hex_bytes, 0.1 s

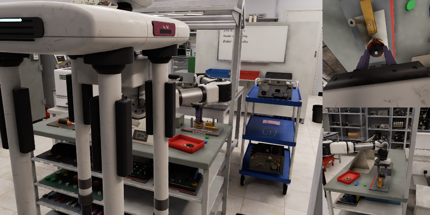R 217 445 1478, 0 100 0, -42 0 -91, 39. Base. Camera 514, 0 25 97, 100 -1 0

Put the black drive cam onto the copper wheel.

800800800800800800899800800800
